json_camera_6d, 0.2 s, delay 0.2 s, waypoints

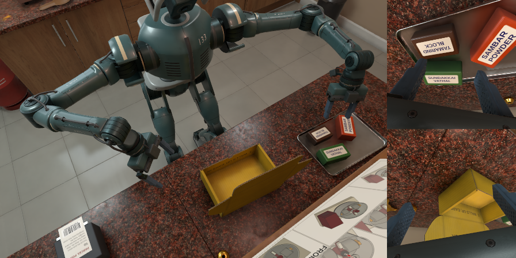R -93 122 749, 53 56 63, 25 -82 52, 110. L 538 -53 876, 3 80 60, 100 1 -7, 67. Base. Camera 849, -5 -55 -84
{"right": {"position": [-0.093, 0.122, 0.749], "rotation": [-0.810, 0.113, 0.575, 0.252, -0.818, 0.516], "gripper": 0.110}, "left": {"position": [0.538, -0.053, 0.876], "rotation": [0.061, -0.600, 0.798, 0.998, 0.012, -0.068], "gripper": 0.067}, "base": [0.000, 0.000, 0.000]}

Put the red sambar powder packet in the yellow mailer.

{"right": {"position": [-0.095, 0.122, 0.748], "rotation": [-0.813, 0.115, 0.570, 0.246, -0.820, 0.517], "gripper": 0.110}, "left": {"position": [0.620, -0.081, 0.897], "rotation": [0.192, -0.636, 0.747, 0.981, 0.134, -0.137], "gripper": 0.071}, "base": [0.000, 0.000, -0.001]}
